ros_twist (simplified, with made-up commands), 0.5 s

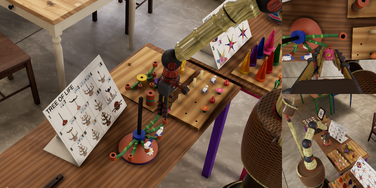R 435 372 182, 1 0 -100, 14 -99 0, 33. Base. Camera -284 1311 1387, 49 -53 -69, -71 -71 4

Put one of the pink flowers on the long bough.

twist: {linear: {x: -0.001, y: 0.000, z: -0.012}, angular: {x: -0.01, y: 0.01, z: 0.00}}
gripper: {position: 0.026}
cmd_vel: {linear: {x: 0.000, y: 0.000}, angular: {z: 0.000}}
